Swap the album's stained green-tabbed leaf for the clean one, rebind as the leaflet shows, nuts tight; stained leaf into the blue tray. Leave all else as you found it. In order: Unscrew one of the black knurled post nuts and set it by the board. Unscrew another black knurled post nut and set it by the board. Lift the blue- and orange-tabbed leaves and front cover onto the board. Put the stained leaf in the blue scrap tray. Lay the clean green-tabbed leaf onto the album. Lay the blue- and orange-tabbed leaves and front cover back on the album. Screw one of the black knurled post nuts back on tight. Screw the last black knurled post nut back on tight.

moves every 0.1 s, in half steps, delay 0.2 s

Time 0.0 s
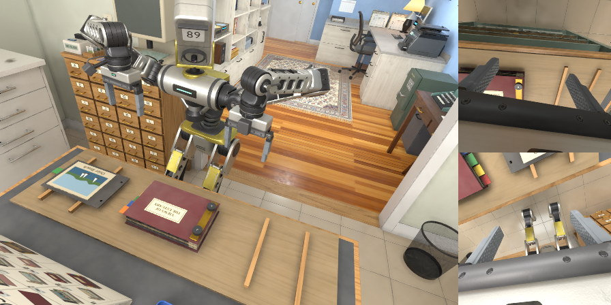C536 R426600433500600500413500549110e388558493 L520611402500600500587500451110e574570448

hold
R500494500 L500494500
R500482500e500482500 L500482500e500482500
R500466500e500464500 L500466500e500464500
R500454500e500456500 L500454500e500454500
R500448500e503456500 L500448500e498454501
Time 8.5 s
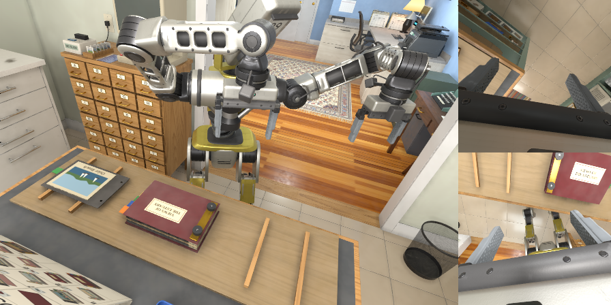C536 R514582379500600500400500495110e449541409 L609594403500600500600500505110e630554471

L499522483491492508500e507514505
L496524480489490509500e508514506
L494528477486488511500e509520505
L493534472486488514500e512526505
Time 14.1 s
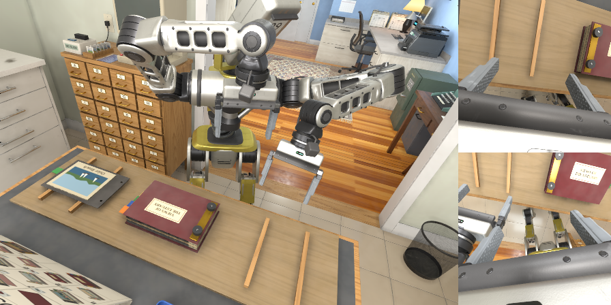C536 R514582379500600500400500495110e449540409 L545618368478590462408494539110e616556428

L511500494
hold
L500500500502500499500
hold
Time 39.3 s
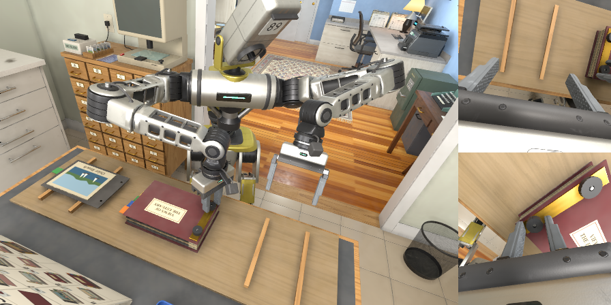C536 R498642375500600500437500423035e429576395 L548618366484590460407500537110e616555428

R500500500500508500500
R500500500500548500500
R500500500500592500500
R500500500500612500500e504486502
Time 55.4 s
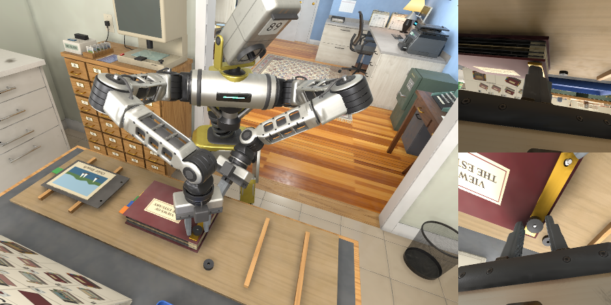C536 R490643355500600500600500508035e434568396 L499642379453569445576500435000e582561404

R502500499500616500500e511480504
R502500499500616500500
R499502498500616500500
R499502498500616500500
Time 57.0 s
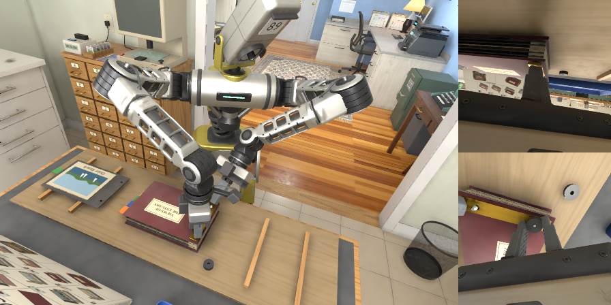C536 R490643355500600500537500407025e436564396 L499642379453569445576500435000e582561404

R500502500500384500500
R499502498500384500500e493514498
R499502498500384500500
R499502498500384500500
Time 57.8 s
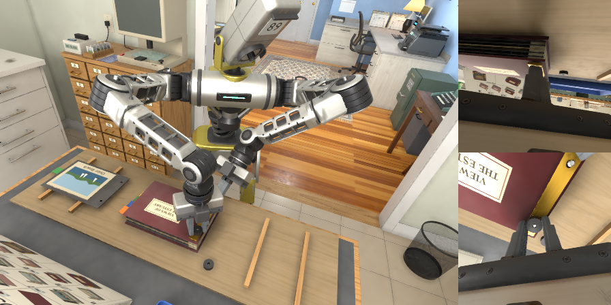C536 R490643354500600500584500554025e432572395 L499642379453569445576500435000e582561404

R499502498500384500500
R499502498500384500500
R499502498498384501500
R499502498498384501500e497506500
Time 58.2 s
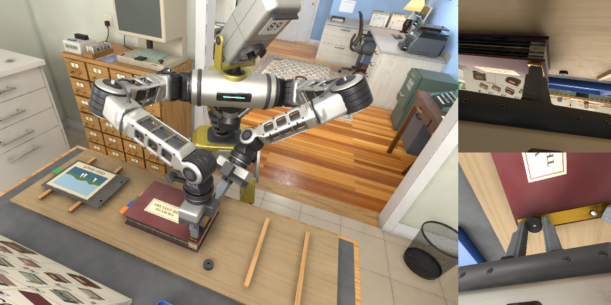C536 R490643355500600500513500599025e431575395 L499642379453569445576500435000e582561404

R499502498500384500500
R499502498500384500500
R499502498500384500500
R499502498500384500500
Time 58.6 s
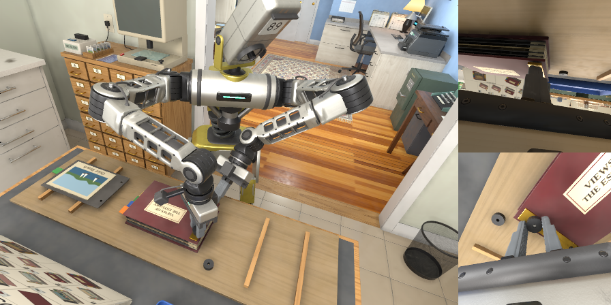C536 R490643355500600500432500573025e431577394 L499642379453569445576500435000e582561404

R499502498500384500500e496506501
R499502498500384500500
R499502498500384500500
R499502498500392500510
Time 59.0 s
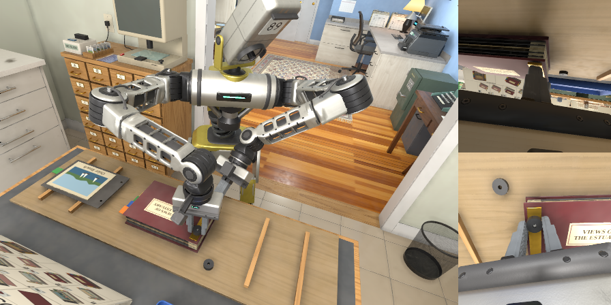C536 R490643355500600500400500495025e430579394 L499642379453569445576500435000e582561404

R499502498500432500500
R499502498500476500500
hold
R503500500500508500500
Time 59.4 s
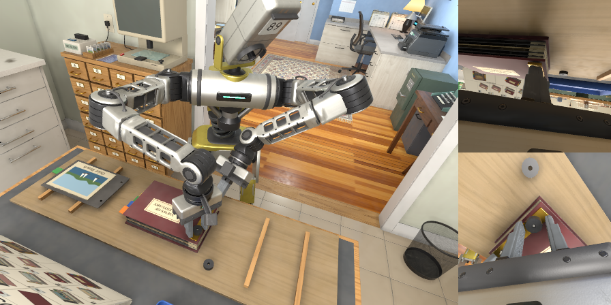C536 R489643354500600500422500437035e430580394 L499642379453569445576500435000e582561404

R503500500500548500500e501490502
R500500500500592500500
R500500500500612500500
R500500500500616500500
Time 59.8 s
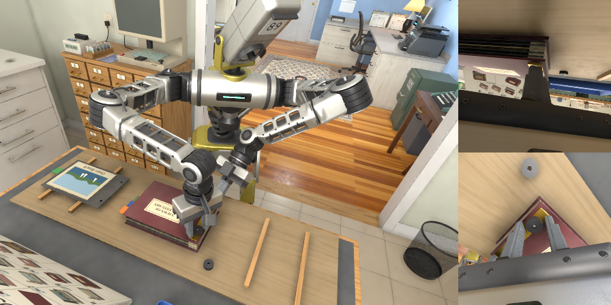C536 R490643355500600500409500458035e430579394 L499642379453569445576500435000e582561404

R500500500499616498500e501488502
R502500499499616498500
R499500498500616500500
R499500498500616500500
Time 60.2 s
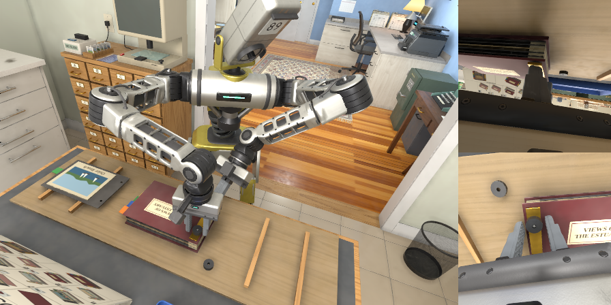C536 R490643355500600499409500542035e430577394 L499642379453569445576500435000e582561404

R500502500500616500500e504486502
R500502500502616499500
R502500499500616500500
R500500500500616500500
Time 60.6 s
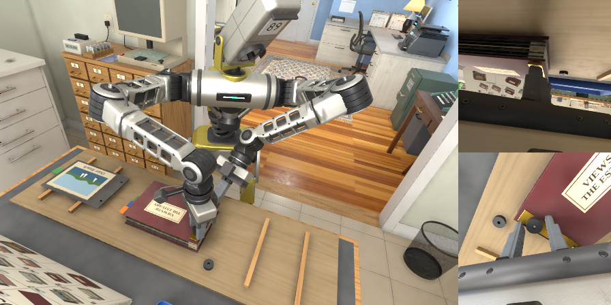C536 R490643355500600500475500597035e431575395 L499642379453569445576500435000e582561404

R500500500500616500500e503486503
R499500498500616500500
R500500497500616500500
R500502500500616500500e505482503
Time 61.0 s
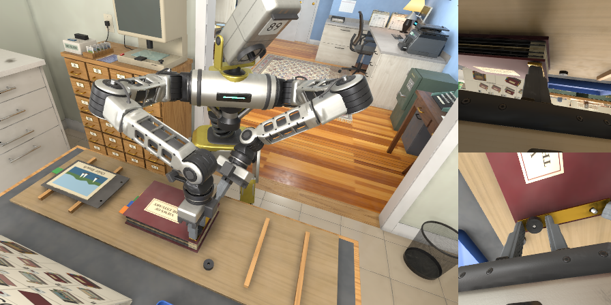C536 R490643355500600500558500581035e432572395 L499642379453569445576500435000e582561404

R500500500500616500500
R500500500500616500500
R500500500500616500500
R499500498500616500500
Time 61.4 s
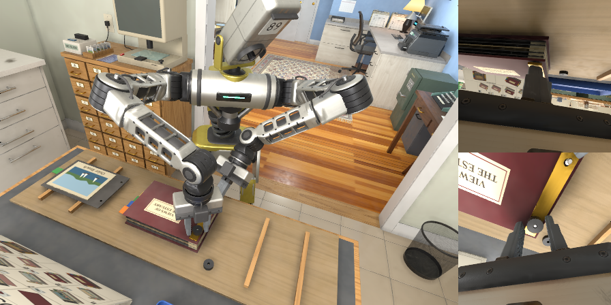C536 R490643355500600501600500507035e434569395 L499642379453569445576500435000e582561404

R502500499500616500500e511480504
R500500500500616500500
R500500500500616500500
R499502498500616500500
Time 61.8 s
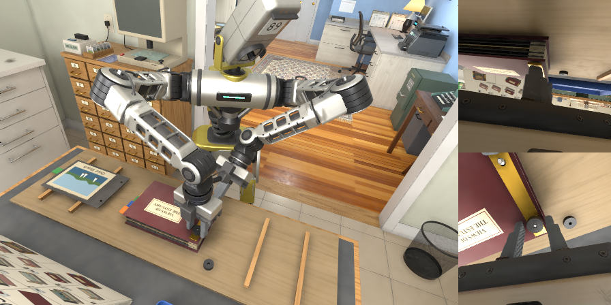C536 R490643355500600500570500428035e435565396 L499642379453569445576500435000e582561404

R502502499500616500500
R500500500500608500500e518476506
R500500500500568500500
R500500500500524500500
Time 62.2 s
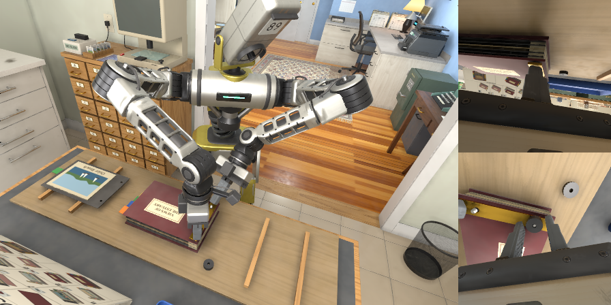C536 R490643355500600500490500401035e438561397 L499642379453569445576500435000e582561404

hold
hold
R499500498501452502465
R499500498501402502500
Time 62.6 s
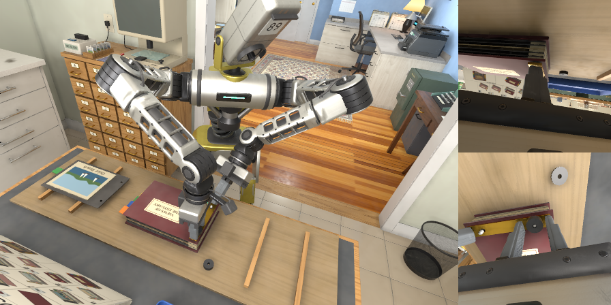C536 R490643355500600500470500405035e439560398 L499642379453569445576500435000e582561404

R499502498502384499500
R500502500502384499500
R500502500500384500500
R500502500500384500500
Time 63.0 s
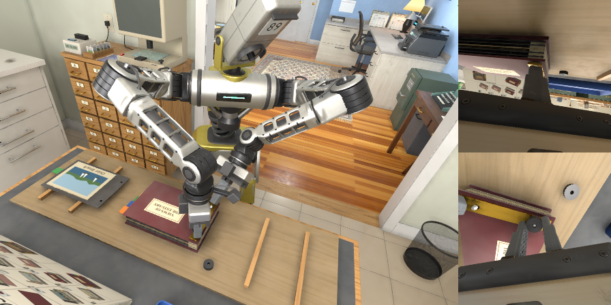C536 R490643354500600500537500407025e436564396 L499642379453569445576500435000e582561404

R500502500501384502500
R500502500500384500500e495514497
R500502500500384500500
R500502500500384500500
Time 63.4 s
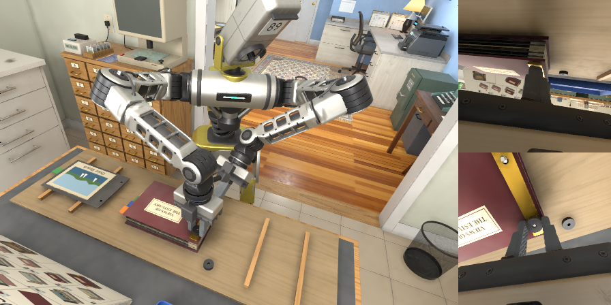C536 R490643354500600500595500469025e434568396 L499642379453569445576500435000e582561404

R498502501500384500500
R497502500500384500500
R497502500501384502500e496510498
R497502500501384502500
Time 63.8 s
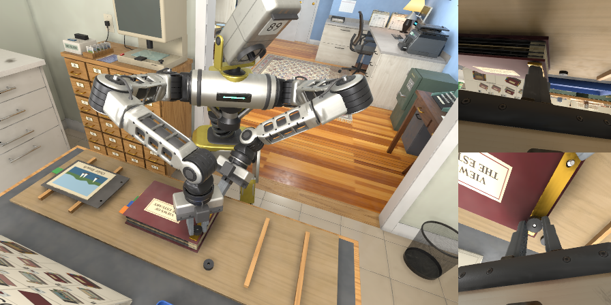C536 R490643354500600499585500553025e432572395 L499642379453569445576500435000e582561404

R497502500500384500500
R497500500500384500500
R499500498498384501500
R499500498498384501500e497508500
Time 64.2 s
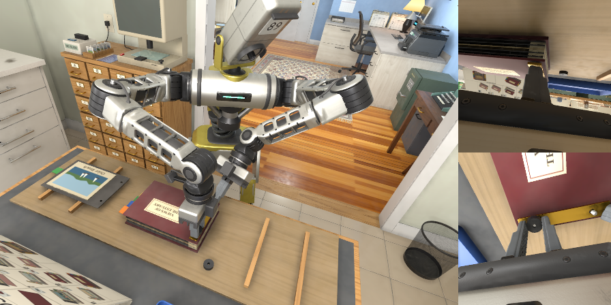C536 R490642355501600500513500599025e431575395 L499642379453569445576500435000e582561404

R499500498498384501500
R499500498500384500500
R499500498500384500500
R499500498500384500500e502502499
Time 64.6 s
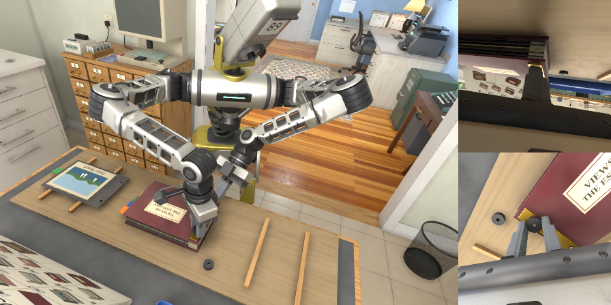C536 R490642355500600500432500574025e430577394 L499642379453569445576500435000e582561404

R499500498498384501500
R499500498498384501500
R499500498500382500500
R499500498500390500511
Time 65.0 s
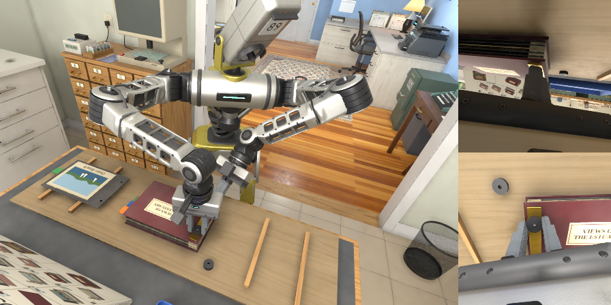C536 R490642355500600500400500495025e430579394 L499642379453569445576500435000e582561404

R500500497500432500500
hold
hold
R500502500500508500500
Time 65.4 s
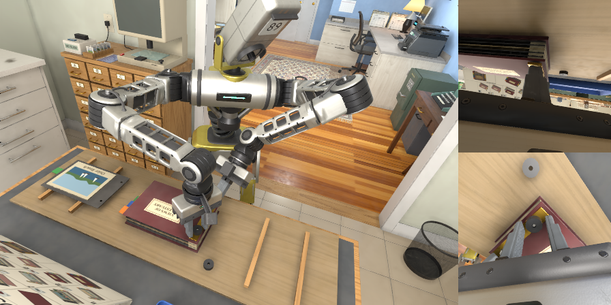C536 R490642354501600500422500437036e430580394 L499642379453569445576500435000e582561404

R500502500500548500500
R500502500500592500500e501488502
R500500500500612500500
R500500500500616500500
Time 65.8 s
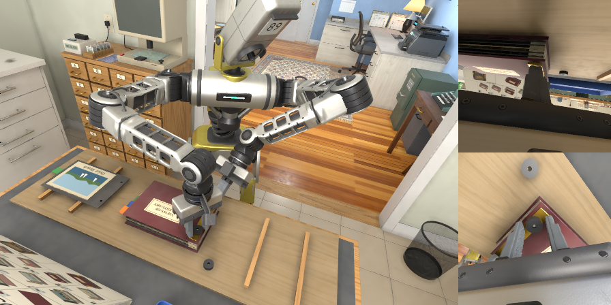C536 R490643354500600500409500458036e430579394 L499642379453569445576500435000e582561404

R500500500502616499500
R500500500502616499500
R499500498500616500500e506484501
R499500498500616500500
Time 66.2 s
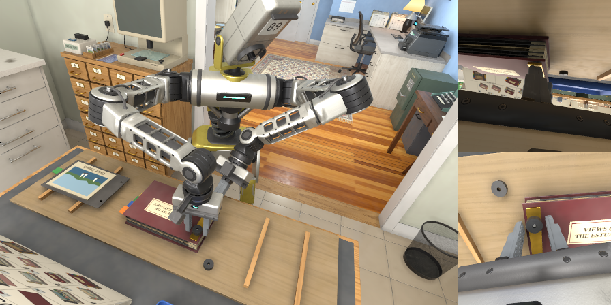C536 R490642355501600500409501542036e430578394 L499642379453569445576500435000e582561404

R502500499500616500500
R502502499500616500500
R500500500500616500500
R500500500500616500500e503486503
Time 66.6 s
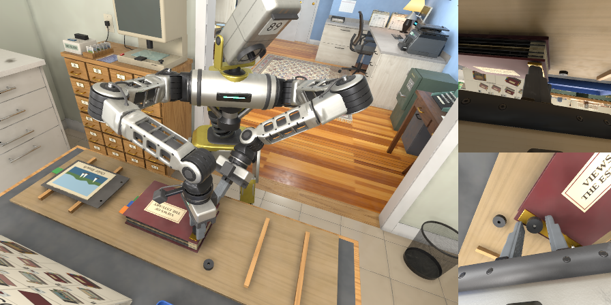C536 R490642354500600500475500597036e431575395 L499642379453569445576500435000e582561404

R500500500500616500500
R499500498500616500500
R499500498500616500500e507482502
R500502500500616500500
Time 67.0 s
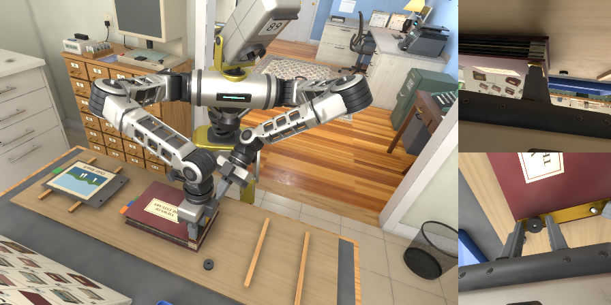C536 R490642354500600500558500581036e432572395 L499642379453569445576500435000e582561404

R502500499500616500500
R500500500500616500500
R500500500500616500500
R500500500500616500500e511480504
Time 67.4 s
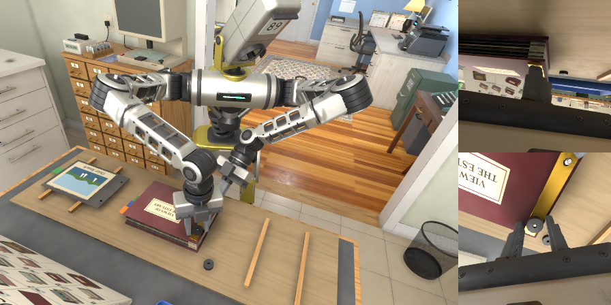C536 R490642354500600500600500508036e433569395 L499642379453569445576500435000e582561404

R499502498500616500500
R500500497500616500500
R500500500500616500500
R500500500500616500500
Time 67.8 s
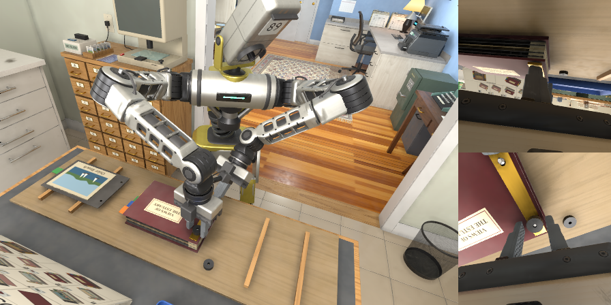C536 R490642354500600500570500428036e436565396 L499642379453569445576500435000e582561404

R500502500500616500500
R502500499500608500500e515478506
R500500500500568500500
R499500498500524500500
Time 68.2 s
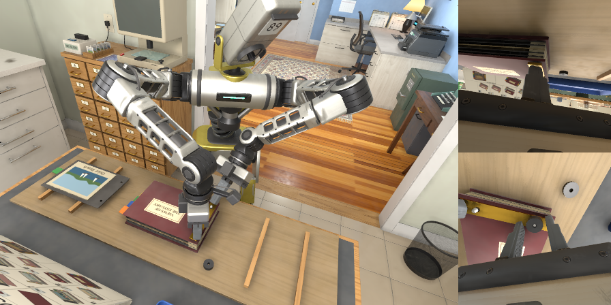C536 R490642354500600500490500401036e438561397 L499642379453569445576500435000e582561404

hold
hold
R500502500500452500465
R500502500500402500500
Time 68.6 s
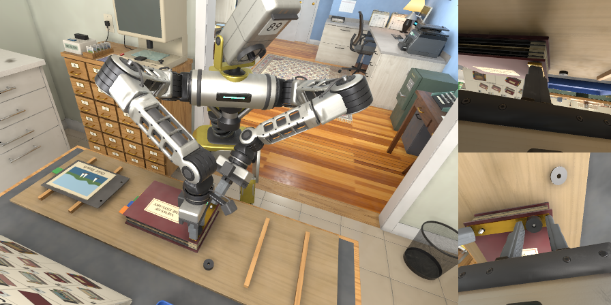C536 R490642354500600500470500405036e439560397 L499642379453569445576500435000e582561404

R500502500500384500500
R500502500500384500500
R500502500500384500500
R500502500500384500500
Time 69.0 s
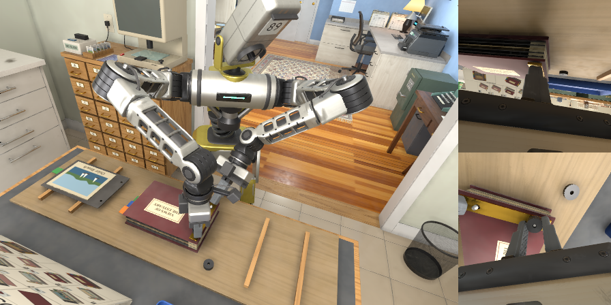C536 R490642355500600500537500407024e436565396 L499642379453569445576500435000e582561404

R500502500500384500500e495512497
R500502500501384502500
R500502500500384500500
R500502500500384500500
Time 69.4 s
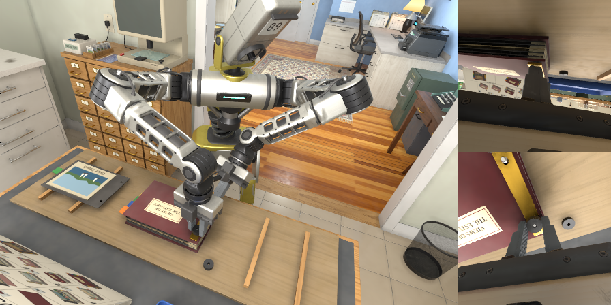C536 R490642354500600500595500469024e434568396 L499642379453569445576500435000e582561404

R500502500500384500500
R500502500500384500500
R500500500500384500500
R499500498500384500500e499506498
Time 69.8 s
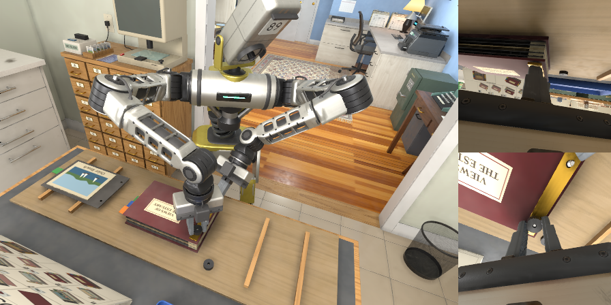C536 R490642354500600500585500553024e432572395 L499642379453569445576500435000e582561404

R499500498500384500500
R499500498498384501500
R499500498498384501500
R499500498500384500500
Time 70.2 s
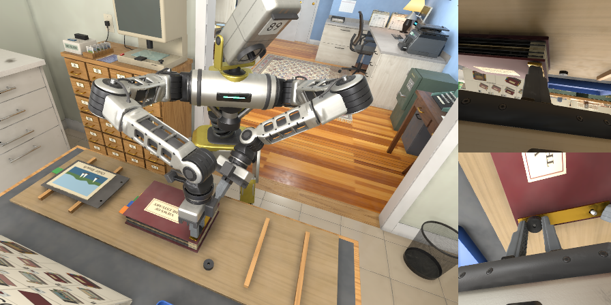C536 R490642355500600500513500599024e431574395 L499642379453569445576500435000e582561404

R499500498500384500500
R499500498500384500500
R499500498500382500500e502502499
R499500498500382500500
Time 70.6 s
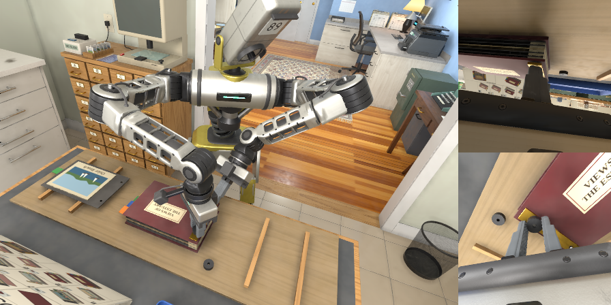C536 R490642355500600500432500574024e430577394 L499642379453569445576500435000e582561404

R499500498500384500500
R499500498500384500500
R499500498500384500500
R499500498500392500511
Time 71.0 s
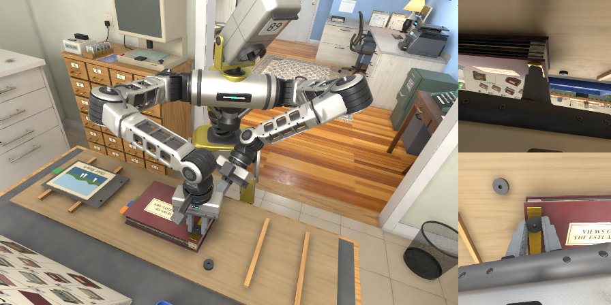C536 R490642355500600500400500495024e430579394 L499642379453569445576500435000e582561404

R500500500500432500500
R500502500500476500500
hold
R500502500500508500500
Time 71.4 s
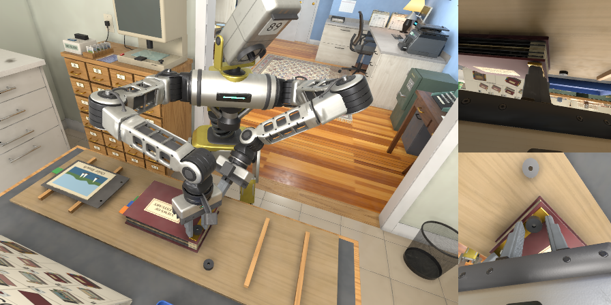C536 R490642355500600500422500437035e430580394 L499642379453569445576500435000e582561404

R500500500500550500500e501488502
R502500499500594500500
R502500499500612500500
R500500500500614500500
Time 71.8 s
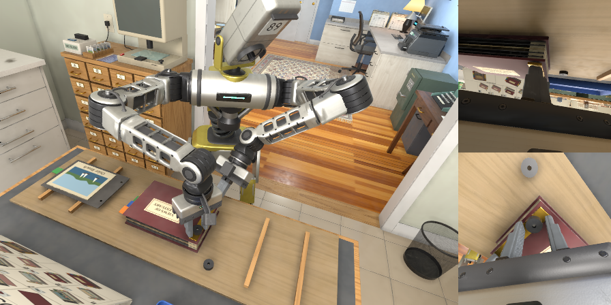C536 R490642355500600500409500458035e430579394 L499642379453569445576500435000e582561404

R500500500500616500500
R500500500500616500500e500488503
R502500499499616498500
R502500499499616498500
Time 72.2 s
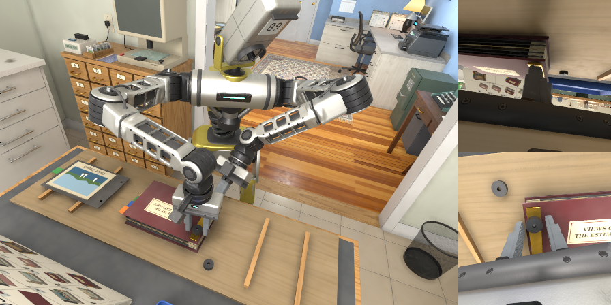C536 R490642355500600500409500542035e430577394 L499642379453569445576500435000e582561404

R500502500500616500500
R499502498500616500500e506486501
R499500498500616500500
R500500500500616500500
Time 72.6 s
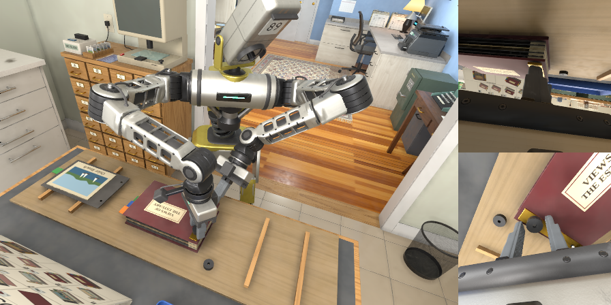C536 R490642355500600499475500597035e431575395 L499642379453569445576500435000e582561404

R500500500502616499500
R500500500499616498500e507482502
R499500498500616500500
R500500500500616500500
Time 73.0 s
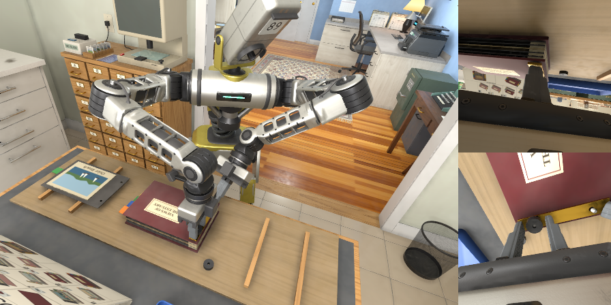C536 R490642355500600500558500581035e432572395 L499642379453569445576500435000e582561404

R502500499500616500500
R500500500500616500500
R499502498500616500500e508482504
R500502500500616500500
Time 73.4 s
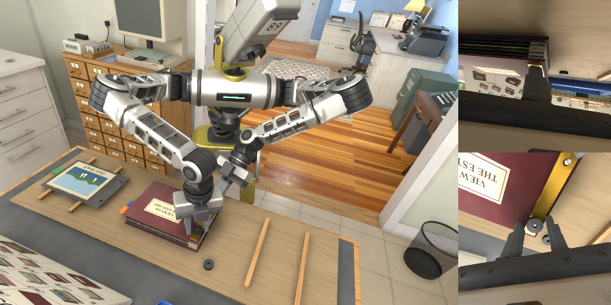C536 R490642355500600500600500508035e433569395 L499642379453569445576500435000e582561404

R500500500500616500500
R500500500500616500500
R500500500500616500500
R500500497500616500500e514478504
